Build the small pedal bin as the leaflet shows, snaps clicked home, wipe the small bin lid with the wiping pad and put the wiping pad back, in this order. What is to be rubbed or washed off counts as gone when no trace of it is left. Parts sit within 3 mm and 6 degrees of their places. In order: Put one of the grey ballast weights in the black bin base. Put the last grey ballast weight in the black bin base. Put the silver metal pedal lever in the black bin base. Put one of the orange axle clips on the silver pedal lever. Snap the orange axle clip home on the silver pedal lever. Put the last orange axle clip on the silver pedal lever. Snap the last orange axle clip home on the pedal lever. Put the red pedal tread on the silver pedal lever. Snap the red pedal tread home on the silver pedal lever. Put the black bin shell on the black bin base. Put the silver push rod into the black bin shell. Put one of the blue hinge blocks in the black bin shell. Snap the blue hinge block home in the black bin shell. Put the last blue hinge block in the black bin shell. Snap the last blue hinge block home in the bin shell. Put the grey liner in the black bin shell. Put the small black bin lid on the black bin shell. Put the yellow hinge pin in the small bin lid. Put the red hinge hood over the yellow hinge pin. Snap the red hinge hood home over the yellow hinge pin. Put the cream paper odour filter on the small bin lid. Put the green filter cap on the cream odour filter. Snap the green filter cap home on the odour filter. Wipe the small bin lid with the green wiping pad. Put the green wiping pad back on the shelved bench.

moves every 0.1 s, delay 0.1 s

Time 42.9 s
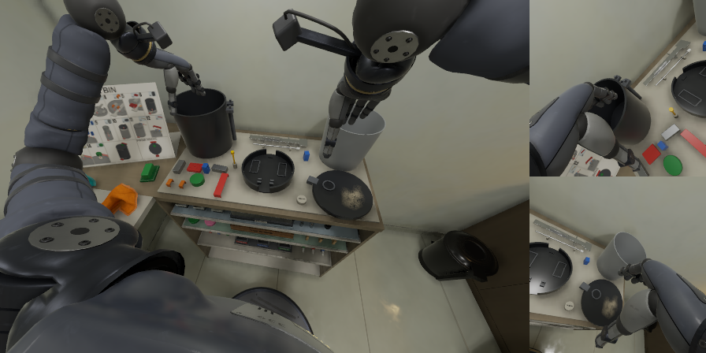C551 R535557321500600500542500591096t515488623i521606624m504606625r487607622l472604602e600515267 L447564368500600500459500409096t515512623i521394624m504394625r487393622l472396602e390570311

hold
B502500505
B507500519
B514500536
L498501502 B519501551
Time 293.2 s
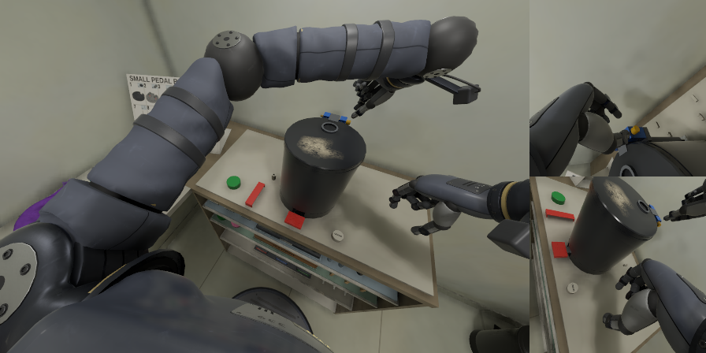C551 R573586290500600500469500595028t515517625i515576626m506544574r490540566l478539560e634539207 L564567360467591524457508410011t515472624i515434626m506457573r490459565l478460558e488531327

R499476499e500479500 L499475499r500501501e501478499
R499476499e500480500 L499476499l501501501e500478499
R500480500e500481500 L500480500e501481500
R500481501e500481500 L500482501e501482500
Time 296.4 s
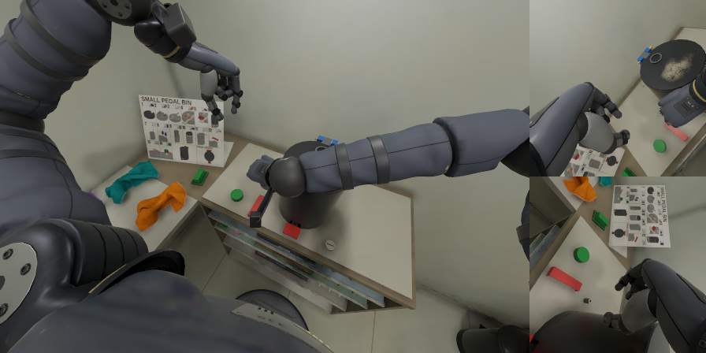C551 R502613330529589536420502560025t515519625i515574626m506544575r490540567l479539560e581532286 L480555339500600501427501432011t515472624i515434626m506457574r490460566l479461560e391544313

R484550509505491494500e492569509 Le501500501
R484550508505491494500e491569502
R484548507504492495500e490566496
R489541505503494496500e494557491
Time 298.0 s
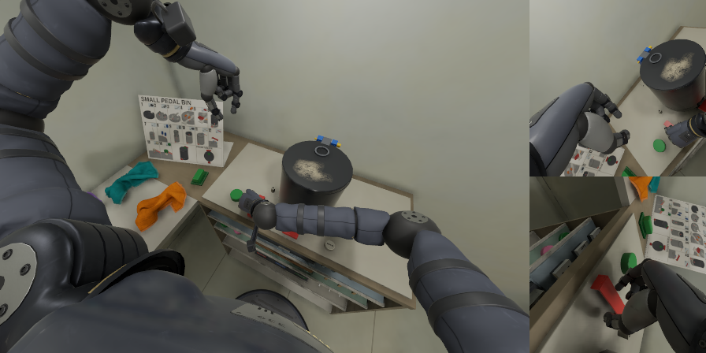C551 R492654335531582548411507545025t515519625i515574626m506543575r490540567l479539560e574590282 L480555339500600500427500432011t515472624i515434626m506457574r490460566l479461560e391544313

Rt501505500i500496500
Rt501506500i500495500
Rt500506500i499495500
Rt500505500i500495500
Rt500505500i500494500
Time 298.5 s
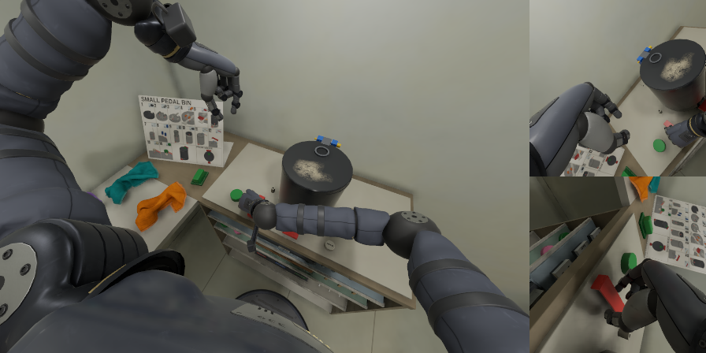C551 R492654336531582548411507545018t515524625i515570626m506543575r490540567l479539560e574590282 L480555339500600500427500432011t515472624i515434626m506457574r490460566l479461560e391544313

Rt500505500i500494500
Rt500505500i500494500
Rt500504499i500495499m500500499r500500499
Rt501509497i502490497m500500497r500500497l500500498
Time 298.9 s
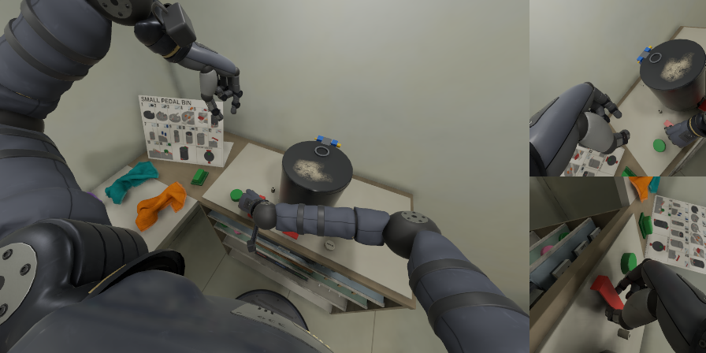C551 R492654336531582548411507545012t515528625i515566626m506543575r490540567l479539560e574590282 L480555339500600500427500432011t515472624i515434626m506457574r490460566l479461560e391544313

Rt501514495i502486495l500500497
Rt501515495m500500497r500500497
Rt501516496i502486496m500500497r500500497l501500497
R500498500m500500497r500500497
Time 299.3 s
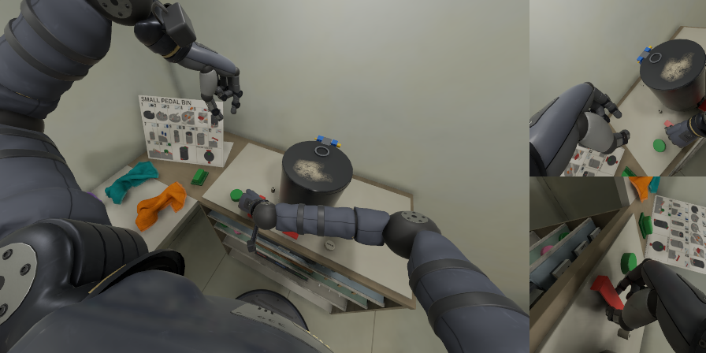C551 R492654336531582548411507545011t515528624i515564625m506544572r490540564l479539557e574590282 L480555339500600500427500432011t515472624i515434626m506457574r490460566l479461560e391544313

R500491500m500500497r500500497l501501498e502503498
R500483500i502484495m500500497r500500497l500500498e504506496
R500480499e504506496
R500482499m500500497r500501497l500500498e502506496
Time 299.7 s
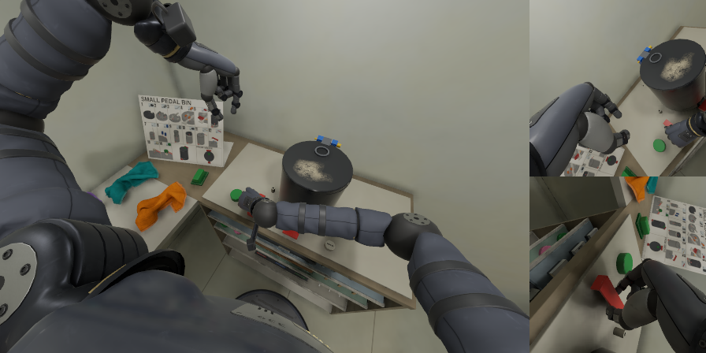C551 R492650336531582549411507545010t515529624i515565626m506544568r490540560l479540554e575591281 L480555339500600500427500432011t515472624i515434626m506457574r490460566l479461560e391544313

R501490500e501505497
Rm500500497l500501498
hold
Rm500501498r499501499l500501499
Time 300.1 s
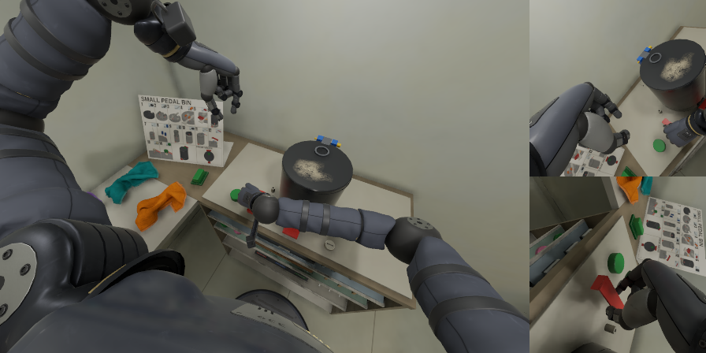C551 R492645336531582548411507545010t515529624i515565626m507544564r490541557l479540552e576593280 L480555339500600500427500432011t515472624i515434626m506457574r490460566l479461560e391544313

L502501499t500496500i501504500
L510507497497498497500t500497499i501504499l500500499
Rr500501499l500501499 L520515495495495494500t500492498i501509497m500500498r500499498l500499498
L529522493493492491500t500499500i500502500m500499500r500499500l500499500
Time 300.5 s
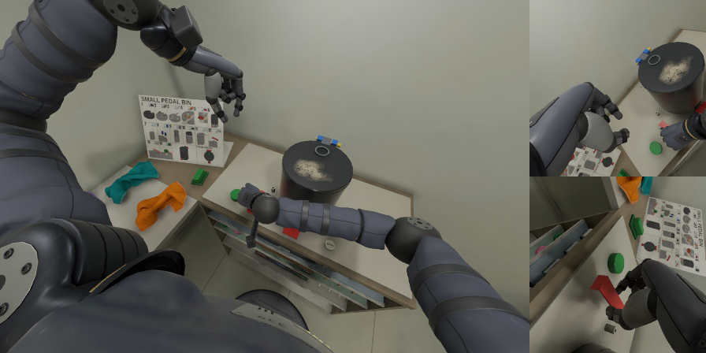C551 R493645336531582548411507545011t515529624i515565626m507545563r490541557l478541551e576593280 L483557338503600497428500430006t515469624i516438625m506457574r490460566l479461560e391544314

L535525492492491489500t500495499i500506499m500500499r500500499l500500499
R500499500 L537527491492491488500t501491497i501509497m500500497r500500497l500500497
L538528490492490488500t500501501i500498501m500500501r500500501l500500501
L537528490491490488500t500500501i500500501m500500501r500500501l500500501
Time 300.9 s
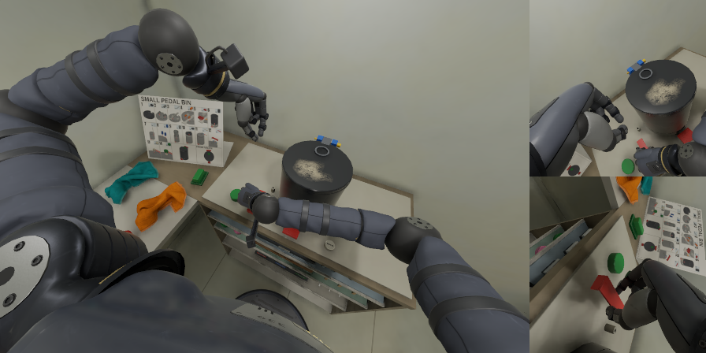C551 R492645336531582548411507545011t515529624i515565626m507545563r490542556l478542551e576593280 L499569334520597487439502421000t516461622i517447623m506457572r490460563l478461557e396547318

L537528491491491488500t499507503i498492503m500500503r500500503
L536530491492491489500i499496501r500500501e518510515
L532531491493491489500e518513514
L521529494495494493500t500501500
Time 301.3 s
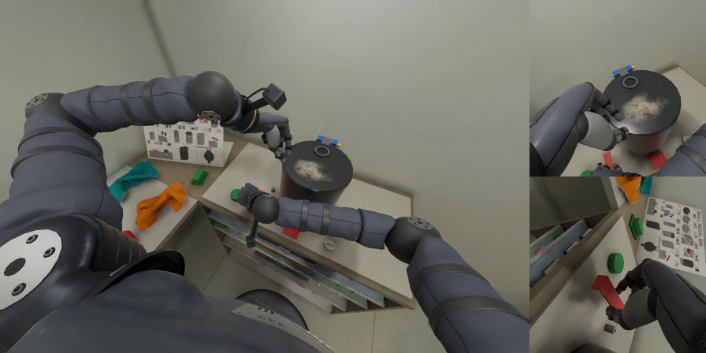C551 R492645336531582548411507545011t515529624i515565626m507545563r490542556l478542551e576593280 L516582329539590479451501413004t515467625i515439626m506457575r490460566l478461559e404552325

L510524497497497496500
L503514499
hold
hold
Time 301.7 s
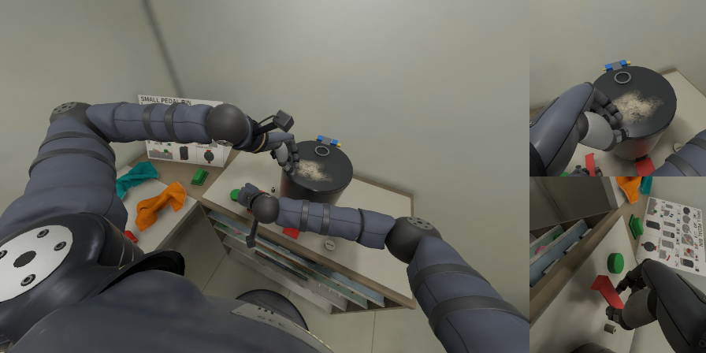C551 R492644336531582548411507545011t515529624i515565626m507545563r490542556l478542551e576593280 L520590328545586477454500411005t515468624i515439626m506457575r490460566l478461559e407557327

hold
hold
hold
R499492486500501500500e501510493
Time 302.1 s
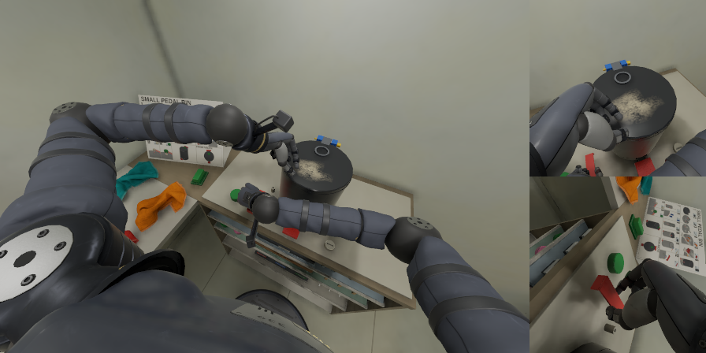C551 R492644336531582548411507545011t515529624i515565626m507545563r490542556l478542551e575593280 L520590328544587477454500411005t515468624i515439626m506457575r490460566l478461559e407557327

R498482472500502500500e503514490
R497475461500502500500
R499471457500503500500
R505468457500506500500
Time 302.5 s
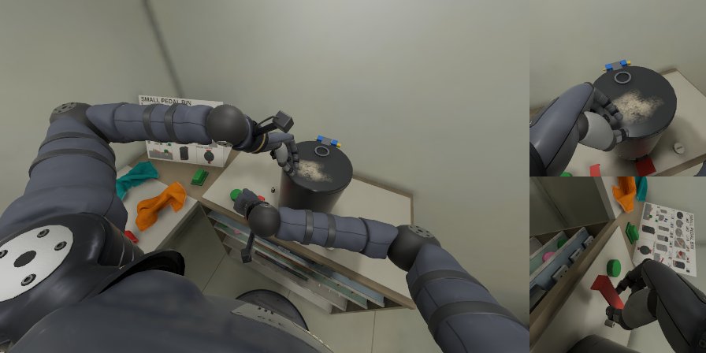C551 R491636323532582548412507547011t515529624i515565626m507545563r490542556l478542551e576597278 L520590328544587477454500411005t515468624i515439626m506457575r490460566l478461559e407557328

R512467461500508500500
R522466468500511499500e505490505
R532467475500515499500e508486506
R539468482500517500500e511489502
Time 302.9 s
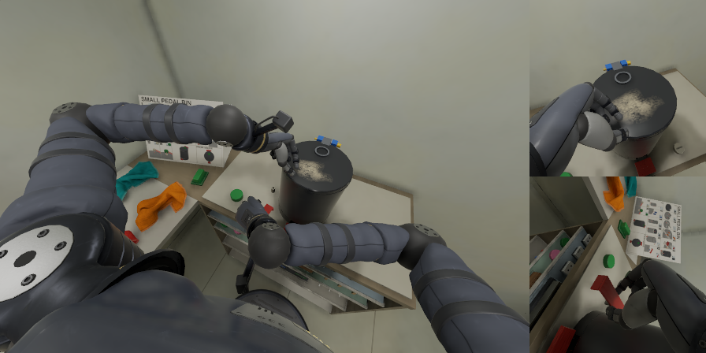C551 R499622307538582543420506559011t515529624i515565626m507545563r490542556l478542551e578596278 L520590328545587477454500411005t515468624i515439626m506457575r490460566l478461559e407557327

R543469487500518499500
R544470490500518499500e516484502
R544470491500518500500e523460509
R545469494500518499500e530435512
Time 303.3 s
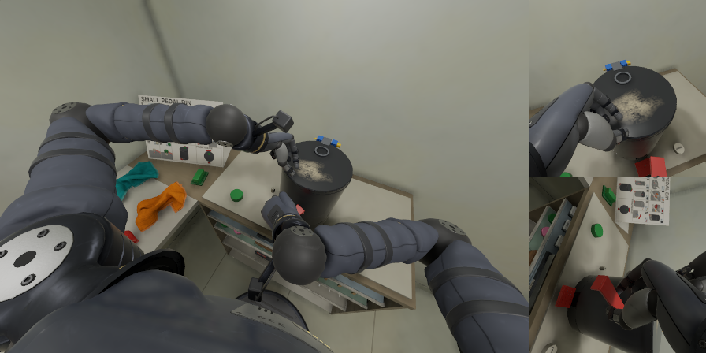C551 R518608300547582532438505578011t515529624i515565626m507545563r490542556l478542551e585591278 L520590328545587477454500411005t515468624i515439626m506457575r490460566l478461559e407557327

R545469500500518499500e532429505
R543470509500518500500e531433495
R541470518500517500500e531439487
R537472528500515500500e526444482
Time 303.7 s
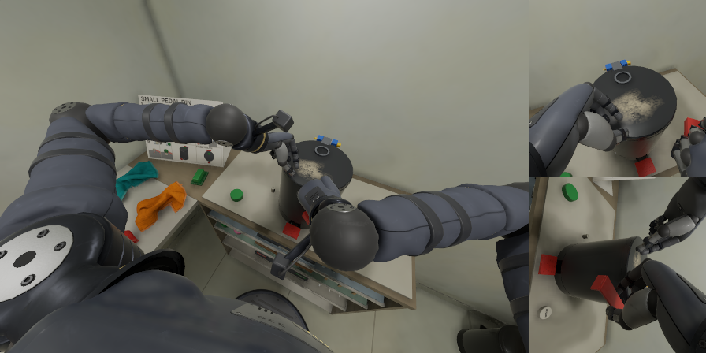C551 R537594301554582519461505592011t515529624i515565626m507545563r490542556l478542551e599562279 L520590328545587477454500411005t515468624i515439626m506457575r490460566l478461559e407557327

R533474536500514500500e520445481
R531476540500513500500e511449482
R530476541500512500500e505463486
R529477541500511500500e503479491
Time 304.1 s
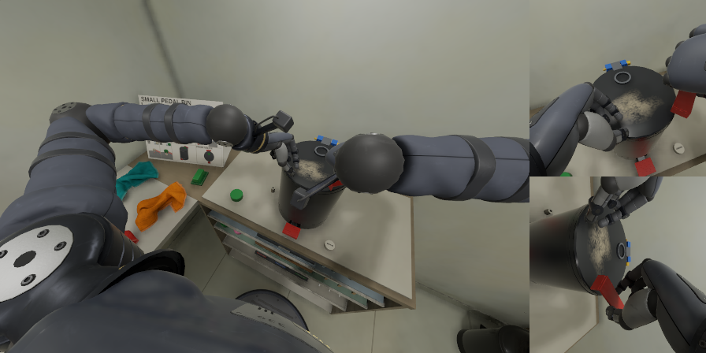C551 R552583317557582507481505598011t515529624i515565626m507545563r490542556l478542551e608538271 L520590328544587477454500411005t515468624i515439626m506457575r490460566l478461559e407557328

R529477541501512500500
R529478542501512500500
R525481544501513500500
R511492546501515500500
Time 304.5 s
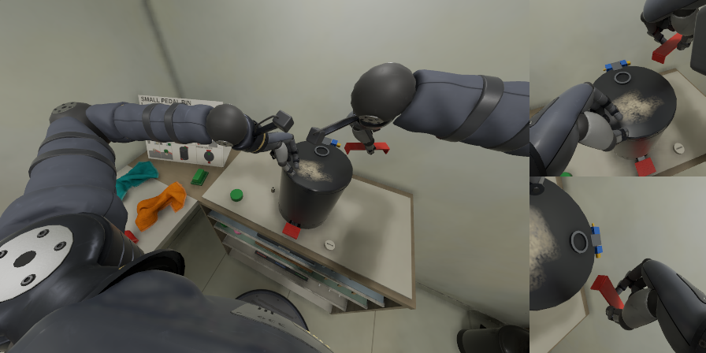C551 R565574335557582496500505600011t515529624i515565626m507545563r490542556l478542551e607532270 L520590328544587477454500411005t515468624i515439626m506457575r490460566l478461559e407557328

R495503547501517499500
R480515545501518499500e447506535
R471522541501517499500e440515535
R469525537501516500500e439525530
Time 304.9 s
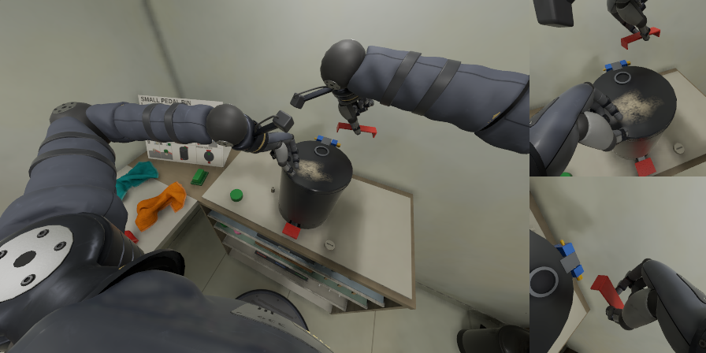C551 R561577357554582480529504596011t515529624i515565626m507545563r490542556l478542551e585535285 L520590328544587477454500411005t515468624i515439626m506457575r490460566l478461559e407557327

R471527532501515500500e437525523
R481526520501509499500e456519513
R491524508501503499500
R497515501
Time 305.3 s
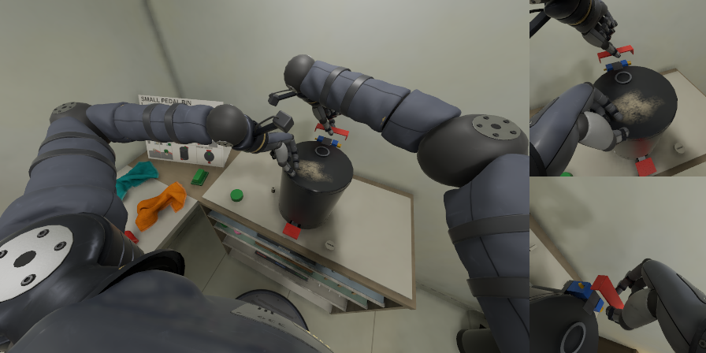C551 R553587366550582472543504590011t515529624i515565626m507545563r490542556l478542551e567543291 L520590328545587477454500411005t515468624i515439626m506457575r490460566l478461559e408557327

R499506499501500500500
hold
hold
hold
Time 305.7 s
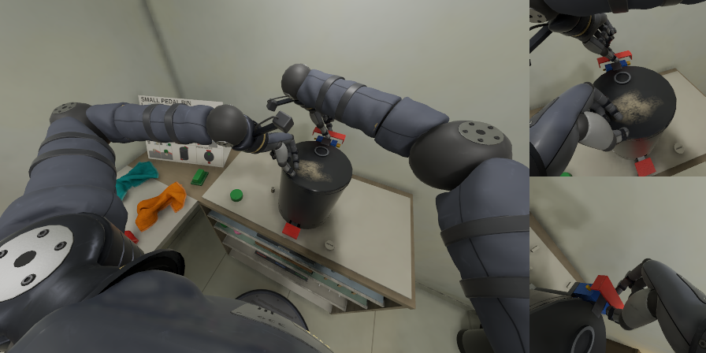C551 R552590366550582473544503590011t515529624i515565626m507545563r490542556l478542551e565545292 L520590328544587477454500411005t515468624i515439626m506457575r490460566l478461559e407557328

hold
R500502499 L501504500
R500504499 L501508500
R500506500 L500509500
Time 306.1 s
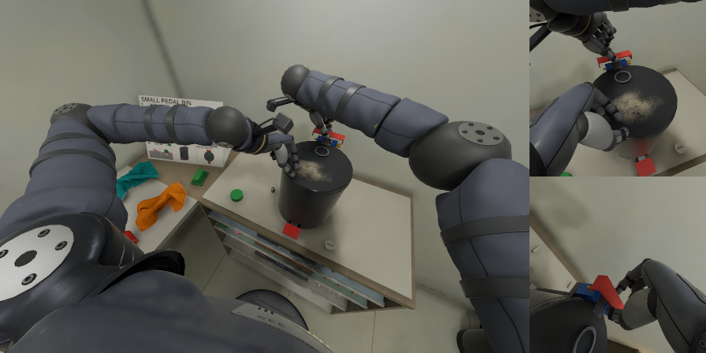C551 R552590366550582473544503590011t515529624i515565626m507545563r490542556l478542551e566545292 L520592328544587477454500411005t515468624i515439626m506457575r490460566l478461559e407558327

R500507500 L499509500
R499507499
R500505498 L500503499
R500503499 L500503499
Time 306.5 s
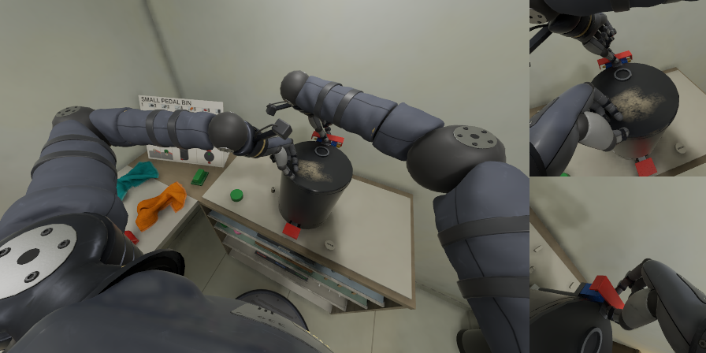C551 R552593366550582473543503590011t515529624i515565626m507545563r490542556l478542551e566547292 L520594328545586477454500411005t515468624i516439625m506457575r490460566l478461559e407559327

hold
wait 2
Rt501507498i502492498
Rt500499500i500499500
Rt500498500i500501500
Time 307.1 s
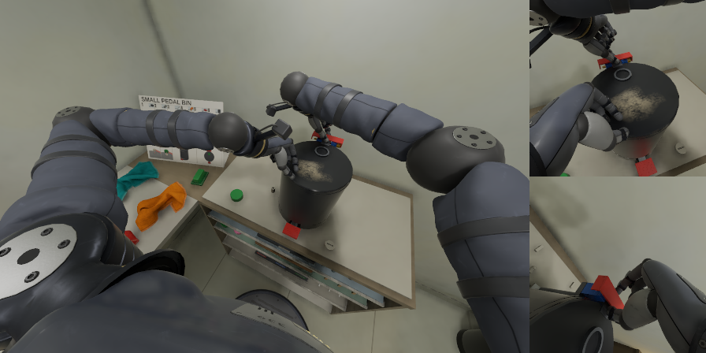C551 R552593366550582473544503590011t514529624i515565626m507545563r490542556l478542551e566547293 L520594328545586478454501411005t515468624i516439625m506457575r490460566l478461559e407559327

Rt500497500i499502500 Li499499500
Rt501496500i500503500
Rt501495500i500504499m500500502r500499502l500499501 Li499498500
Rt502495500m500499505r500497503l501498505
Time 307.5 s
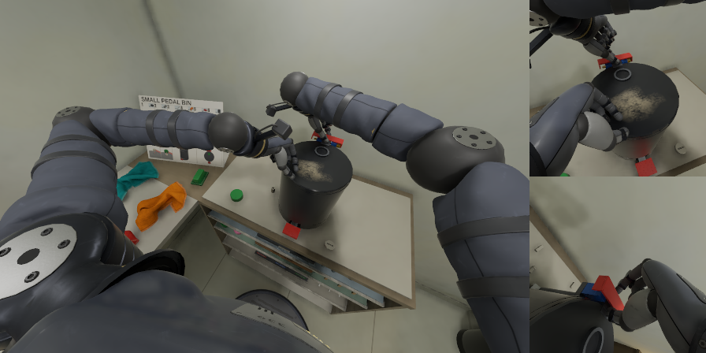C551 R552594366550582473544503590015t513527624i515568626m507545563r490542556l478542551e566547293 L520594328545586478454501411005t515468624i515439625m506457575r490460566l478461559e407559327

Rt502495501i500502500m500500506r500499506l500499504
Rm500500506r500499504l501498504
Rt502497501i500499500m500500506r500500503l500499504
R501496500501501501500t501501500m500500502r500500502l501499504
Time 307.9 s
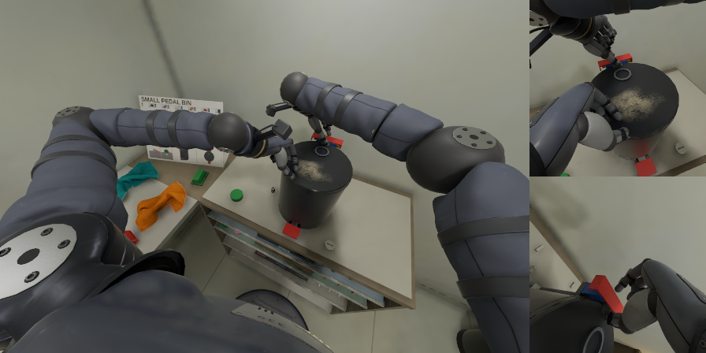C551 R552594366550582473544503590022t515522625i515571626m507544569r490540561l478540555e566547293 L520594328545586477454501411005t515468624i515439625m507457575r490460566l478461559e407559327

R501489500502501504500t500502500m500500502r500500502
R502487499504500509500m500500502r500500502
R503493498507500513500r500500502l500500501
R504498498509500515500r500500502
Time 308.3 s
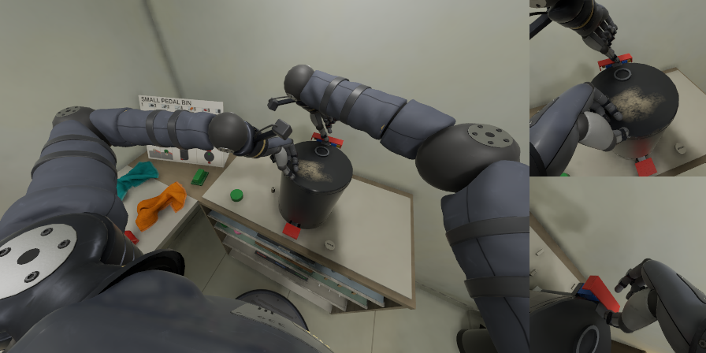C551 R552590366544586475544503590020t515523625i515570625m507544572r490540564l479539559e570546292 L520594328545586477454501411005t515468624i515439625m507457575r490460566l478461559e407559327

R504500498509500516500r500500502e534504490 Li499499501
R503500498508501516500e531504489
R503500498508501516500
R503500498508500516500 Li499498501
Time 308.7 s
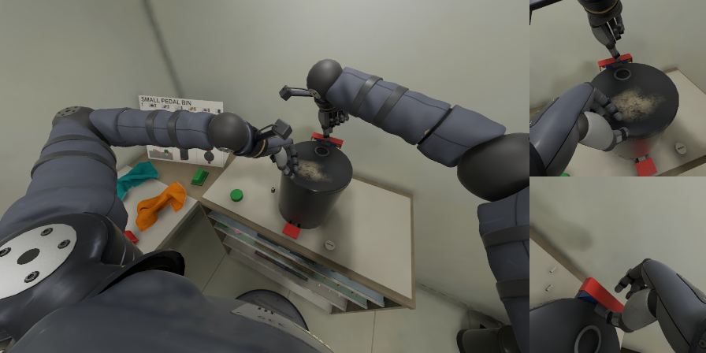C551 R552590365522597488544501590019t515523625i515570625m507544574r490540566l478539559e584547287 L520594328545586478454501411005t515468624i515439625m507457575r490460566l478461559e407559327

R504501498508500515500
R503501498506500511500
hold
R500500501500500501500 Li499497500
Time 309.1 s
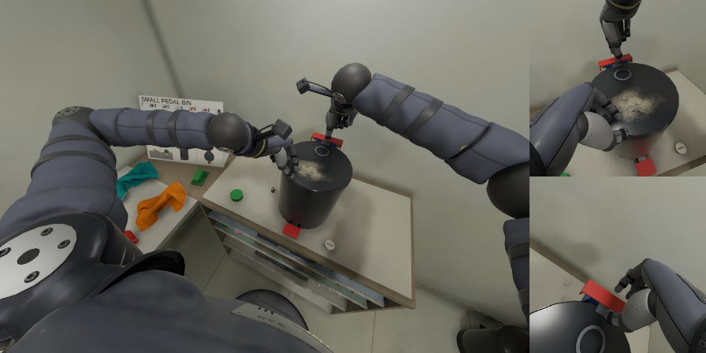C551 R553590364501600499544500590019t515523625i515570625m507544574r490540566l478539559e595552282 L520594328545586478454501411004t515468624i515439626m507457575r490460566l478461559e407559327

R499500501
Rt500506499i500496500
hold
Rt500506500i500496500
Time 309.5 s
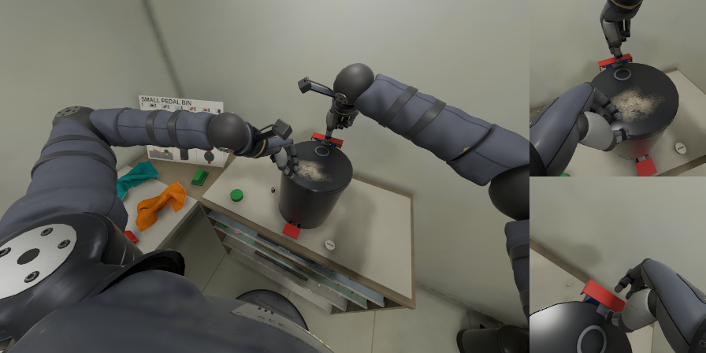C551 R553590364500600499544500590018t515524625i515570625m507544574r490540566l478539559e596552282 L520594328545586478454501411005t515468624i515439625m507457575r490460566l478461559e407559327

Ri500496500
Rt500503500i500496500
Rt500504500i500496500
Rt500504500i501495500
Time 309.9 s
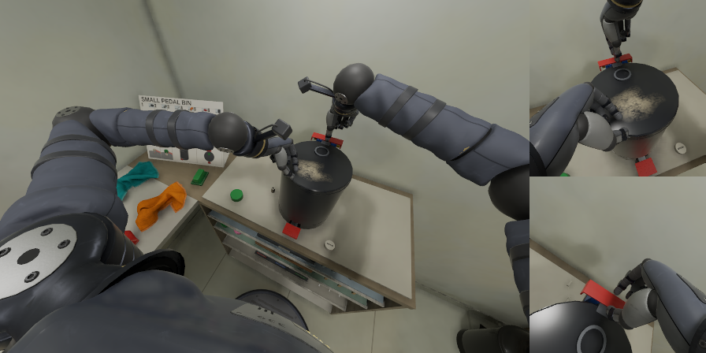C551 R553590365500600499544500590010t515530625i515565625m507544574r490540566l478539559e596552282 L520594328545586478454501411005t515468624i515439625m507457575r490460566l478461559e407559327

Rt500504500i501495500
Rt500504500i501495500 Li499497500
Rt500504500i500496500
Rt500504499i500497499
